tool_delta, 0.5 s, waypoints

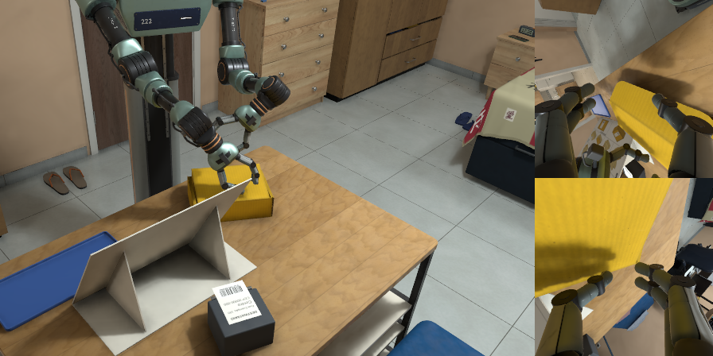R -1 841 1222, 63 77 -4, 73 -58 35, 30, tips 0 -24 145, 12 23 146, -12 23 146. L -85 817 1402, -67 69 -29, 70 71 7, 80, tips 0 49 145, 12 -48 147, -12 -48 146. Base. Camera 955, 4 56 83, 100 -7 0

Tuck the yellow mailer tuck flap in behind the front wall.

R505495505500503505500t500500500i500500500m500501500 L515528531507488516501i500500500m500500500
